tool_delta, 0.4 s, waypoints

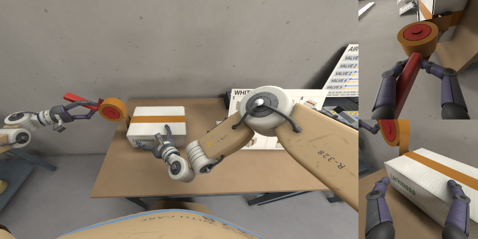R -117 452 311, -54 32 77, 80 -8 59, 126, tips 0 -71 146, 0 74 146. L -395 380 412, 87 11 48, -14 99 4, 14, tips 0 11 142, 0 -20 149. Base. Head 4 48. Camera 563, 0 74 67, 100 0 0

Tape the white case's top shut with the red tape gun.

R491498503504498508487i500489504 L512473529479500511486t500479492i500552459 B500500500
